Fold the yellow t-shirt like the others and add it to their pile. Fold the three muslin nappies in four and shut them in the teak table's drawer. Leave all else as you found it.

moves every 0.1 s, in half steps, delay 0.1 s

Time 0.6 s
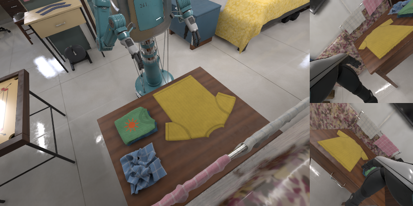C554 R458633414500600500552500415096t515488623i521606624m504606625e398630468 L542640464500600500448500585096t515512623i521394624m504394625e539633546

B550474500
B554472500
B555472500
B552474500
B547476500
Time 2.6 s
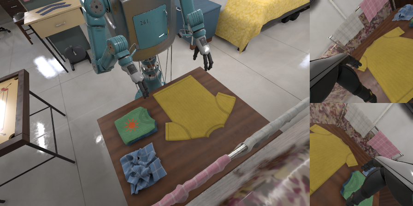C554 R468634366500600500553500415095t515493624i521602625m504604625e405631414 L548640409500600500454500589095t515507624i521398625m504396625e545633491

R545502536500496500500t500501500i500497500 L525498474500518500500t499500500i500502500
R549502541500496500500t500504501i500499500m500499500 L527498472500520500500t500501500i500499500m500501500
R551502542500496500500t500515502i500494501m500497500 L529498472500522500500t500491501i500504501m500503500
R557500544501496498500t500503500i500497500m500495500e540504501 L530498470500522500500t500498500i500503500m500504500
R560502546501496498500t500505501i500495501m500497501e536500486 L532496468497522501500t500493501i500505501
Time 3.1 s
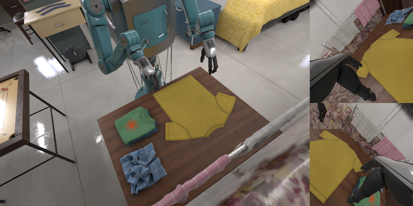C554 R481634376500600499556500417082t515501626i521597626m504600625e415633416 L555639402500600501471499596084t515501626i521403627m504401625e553630486

R562502548500496500500t500495499i500502499m500498500e536498479 L533496467497524501500t500503499i500497499m500502500
R562504548500494500500t500499499i500499499m500495500e540494477 L534498465500526500500t500500499i500500499m500505500
R564504549500494500500m500496500e547496489 L535498463500526500500m500505500
R565504550501494498500t500501499i500497500m500495500e554498506 L535498463500526500500t500498499i500504499m500505500
R567502551503494499500t500503500i500495500m500495500e559498516 L534496465500526500500t500496500i500504500m500505500
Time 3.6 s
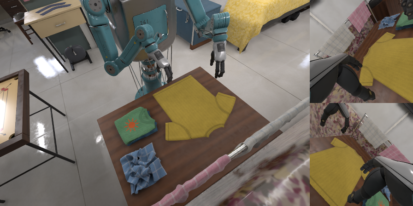C554 R498635389500600499560500420079t515500625i521594625m504594626e425633412 L564639393500600500494500600079t515500625i521405626m504407625e561625480

R567502551t500504500m500495500 L534496465500526500500t500495500i500504500m500505500
R566502548500496500500t500504500i500496500m500495500 L535496463497524501500t500495500i500505500m500505500
R564502549500494500500t500504500i500496500m500495500e550490505 L535496466497524501500t500496500m500505500
R562502548501494498500t500504500i500496500m500495500e547484484 L534496468500524500500t500496500i500505500
R560504546501496498500t500504500i500496500m500495500e547480474 L533498467500524500500t500496500i500505500m500504500
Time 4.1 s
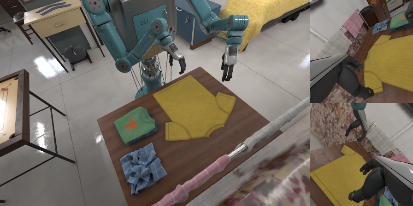C554 R516636401499600500563500423067t515505625i521588626m504586626e441631415 L573638383500600500517500599065t515494624i521412625m504415625e568618472

R558504543501496498500t500504500i500495500e548476472 L530498467500522500500t500496500i500505500m500503500
R556502541500494500500t500504500m500496500e548472472 L528498470498522499500t500496500i500505500m500504500
R553502539t500504500i500495500e547472474 L527498472498520499500t500496500i500505500
R547502537501496498500t500504500i500495500m500496500e545470477 L524498473500518500500t500496500i500505500m500504500
R542502534501496498500t500504500e541472482 L523496474500518500500t500496500
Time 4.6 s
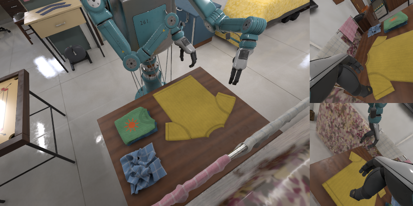C554 R531637412499600499566500425054t515511625i521581626m504580626e454625408 L580637375500600500536500593053t515488624i521420625m504420625e572610463

R540500530t500504500i500497500m500497500e540474488 L520496478500516500500t500495500i500504500
R537500528501498498500t500504500i500498500e536474491 L520498482500514500500t501484498i500511499m500506499
R530500523t500505499i500496499m500498499e530476492 L516500484500512500500t500498500i500501500m500501500
R518500512500498500500t500513498i500490499m500495499 L510500490
Rt500502500i500499500m500499500
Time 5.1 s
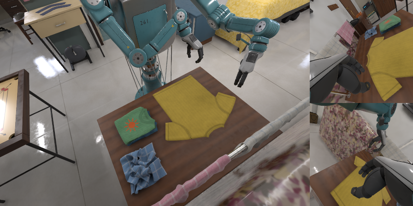C554 R540637419500600500567500426042t515518624i521575625m504576625e464617405 L585637370499600500548500588038t516479624i521427625m504425625e574602454

Rt500497501i500503501m500502501
hold
Rt500497500
hold
R500502500
R500510500e505496479 L500510500e502510501
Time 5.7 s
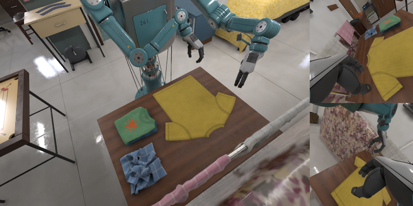C554 R540637419500600500568500427044t515517624i521576626m504576626e464617404 L585637369500600500548500588044t515483624i521424625m504424625e574602453

R500524500502500501500e513498460 L500526500e504528501
R501540498e517506451 L501544498e506546499
R501552498e516514453 L501554498e506554499
R500550500e516516460 L500552500e507554500
R500542500e515518467 L500544500e507552500
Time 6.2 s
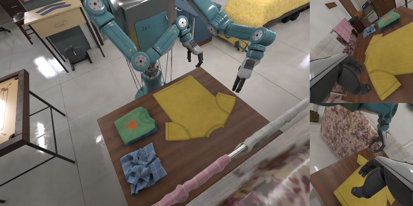C554 R540646419499600500568500427044t515517624i521576626m504576626e467618396 L585647369500600500548500588044t515483624i521424625m504424625e575610454

R500542500e516520470 L500542500e507550500
R500540500e518518471 L500540500e510550500
R500538500e520516470 L500538500e512548501
R499538502e520518475 L500538500e512548501
R500538500e517528483 L500536500e512548501
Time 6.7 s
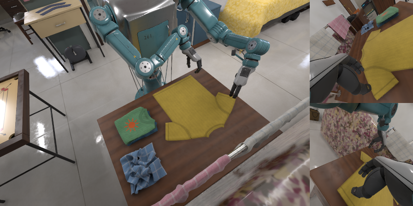C554 R540657419500600500568500427044t515517624i521576626m504576626e472623387 L585658369500600500548500588044t515483624i521424625m504424625e577624454

R500528500e515536489 L499526502e514546500
Re511526495 Le512528501
L500498500
R499498502498500499500
hold
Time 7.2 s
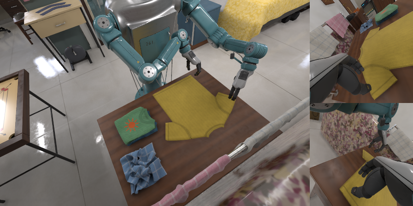C554 R540662419500600500568500427044t515517624i521576626m504576626e475629385 L585661369500600500548500588044t515483624i521424625m504424625e580632454

hold
R501502498
R500504500 L500504500
R500510500 L500510500
R501516498 L501518503
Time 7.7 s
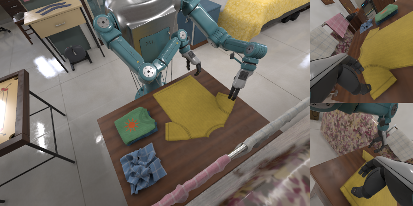C554 R540662419500600500568500427044t515517624i521576626m504576626e475629385 L585662369500600500548500588044t515483624i521424625m504424625e579632454

R501520498 L501522503
R502524501 L501524503
R501526503 L501526503
R500528500t500501500m500499499 L501528503
R500528500 L501530503
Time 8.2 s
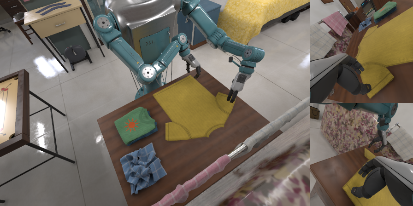C554 R540668419500600500568500427044t515517624i521576626m504576626e473631385 L585668370500600500548500588044t515483624i521424625m504424625e578634455

R500526500 L501528503
R502524501 L502526504
R501522498e490516508 L502524504
R500520500e487520508 L501520503
R500514500e490516508 L500512500
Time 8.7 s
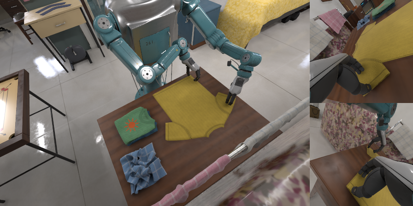C554 R541675419500600500568500427043t515518624i521576626m504575625e471634387 L586675371500600500548500588044t515483624i521424625m504424625e577636457

L500506500
R500502500502500501500
hold
hold
R500504500 L500504500
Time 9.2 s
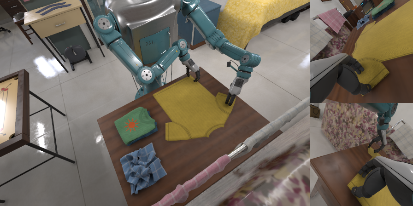C554 R541676419500600500568501427042t515518624i521576626m504575625e470636388 L586676371500600500548500588044t515483624i521424625m504424625e577636457

R500506500 L500506500m499500500
R500506500 L500508500
R500508500 L500510500
Rm500501501
Ri501500499 Li501499500
Li501498500
Lm500499501
Lt500499500i500498500
hold
Lt500496500i500502500m500501500
Rt501512498i499493499m500496499 Lt501487498i500508499m500504499
Rt502523495i499486498m500493498 Lt502478495i499514497m500507498
Rt503529491i499482496m500490497 Lt502480495i499513497m500508498
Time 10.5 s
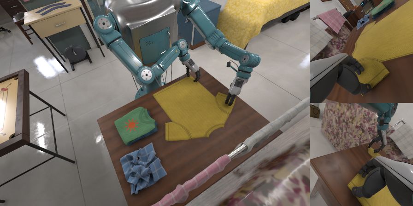C554 R541676419500600500568500427040t515520624i521574625m504575625e470636388 L585676371500600500548500588039t515480624i521426625m504426625e577637457

Rt502524492i499484496m500490498 Lt501488498i500508499
Rt500509498i500493499m500493500 L501504503501500498500t500499501i500502501m500503501
Rt499497503i500499501m500498502 Lt499505502i500499501
Rt499495503i500500501 Lt499506502i500498501
Rt499490503i500504501m500503501 L502506501t499508502i500496501m500498501
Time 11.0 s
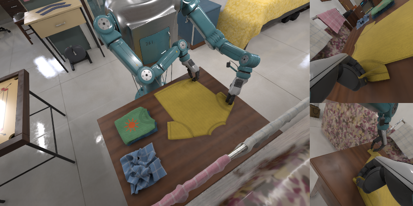C554 R541677419500600500568500427003t517543619i520560623m504563623e470636388 L585676371500600500548500588012t516463621i521438623m504434624e577637457

Rt499485504i501509502m500506502 Lt499511503i500493502m500495502
Rt499484503i501510502m500507502 L502506501t499511502i501492502
R501504498500500500500t499486503i501509502m500507502 Lt500510501i501493501m500495501
Rt500489502i500506501 Lt500508501i501494501m500496501
Rt500491501i500505500m500504501 Li500495501
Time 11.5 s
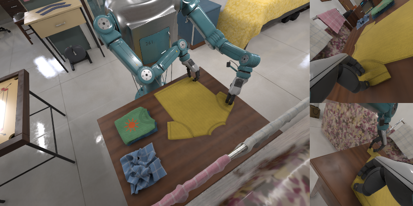C554 R541676419500600500568500427026t515527624i521568625m504568625e470636388 L586676371501600499548500588029t515475624i521432625m504431625e577637457

Rt500492501i500503500m500503501 Lt500504501m500497501
Rt500499500i500500501m500502500 Lt500496500i500501500m500501500
Rt501511498i500493499m500498499 Lt501488498i500506499m500503499
Rt502523494i499485496m500493498 Lt502480495i499511497m500506498
Rt503531489i499480493m500490497 Lt502482495i499511497m500506498
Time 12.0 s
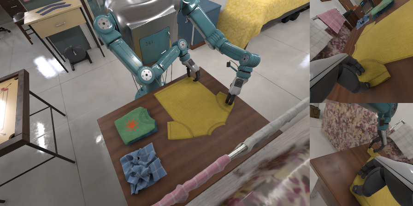C554 R541676419500600500568500427031t515525624i521571626m504570625e470636388 L586676371501600500548500588029t515475624i521431625m504430625e577637457

Rt502520493i500487496m500493498 Lt501492498i500505499m500503500
Rt500505499i500497500m500497500 Lt500502501i500500501
Rt500499501i500499500m500500501 Lt499505502i500498501
Rt500497502i500500501m500501502 Lt499506502i500497501m500499501
Rt500496502 Lt499509503i501495502m500499502
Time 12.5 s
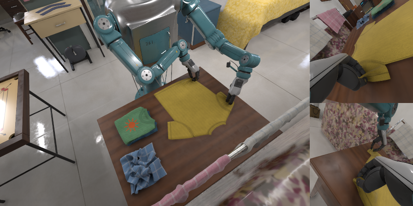C554 R541677419500600500568500427002t516544620i521559623m504562623e470636388 L586676371500600500548500588010t516462622i521439623m504436624e577637457

Rt500495502i500501501 Lt499510503i501495502
Rt499489503i500504502m500501502 Lt499505502i500497502m500500502
Rt499488503 Lt500497499i500501500m500501500
R500504500t499493503i500502502 Lt501486496i500508498m500504499
Rt500501500i500499500 Lt503477492i499514495m500507497
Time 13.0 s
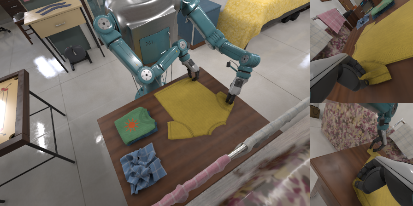C554 R541676419500600500568500427012t515534623i521562625m504562624e470636388 L585676371501600499548500588018t515469624i521437625m504436625e577637457

Rt501512497i500493498m500497499 Lt503478491i499514495m500507497
Rt502519494i500488496m500494498 Lt502486494i499509496
Rt502517494i500489496m500494498 L502504501t502484493i500511496m500504499
Rt502516493i499489495m500494498 Lt503481491i500513495m500506498
Rt502519491i499487494m500494498 Lt503478490i499516494m501507498
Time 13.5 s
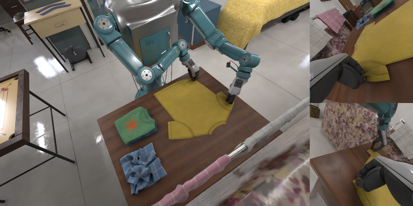C554 R541676419500600500568500427000t516542622i521557624m504558623e470636388 L585676371500600500548500588001t516458621i521442623m504441623e577637457

Rt502521490i499485494m500494498 Lt503476488i499518493m501508497
Rt503523488i499483492m501494497 Lt503475487i499519492
R500502500t503525487i498481492m501493497 Lt503474486m500509496
Rt503526486 Lt503473486i497519491
Ri501480491m500493497
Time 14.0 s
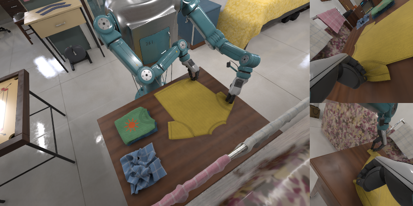C554 R541676419500600500568500427000t514544621i517557624m505556623e470636388 L586676371500600500548500588000t517458622i523443624m504443623e577637457

Rm500492497
Ri504479491 Lt503473486i498520491m500509496
Rt506527486
hold
Lt502472485i493518492m501508497
Rm501492496 Lt502471485
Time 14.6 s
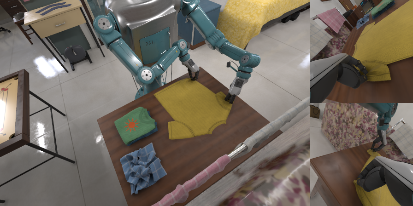C554 R541676419500600500568500427000t513543622i516557624m504556623e470636388 L586676371500600500548500588000t518458622i528445624m503445623e577637457

hold
Lm501508496
Lt503470484i492518492m501509496
hold
Li493519491m500509496
Li494520490m500509496
Lt504470484
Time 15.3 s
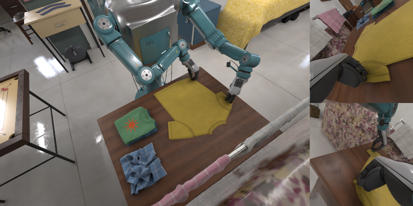C554 R541676419500600500568500427000t513543622i516557624m504556623e470636388 L585676371500600500548500588000t515457623i524445625m505446624e577637457

Li498521490
hold
R500500500 L502500501
R498490499 L500484500
R498482499 L498470499
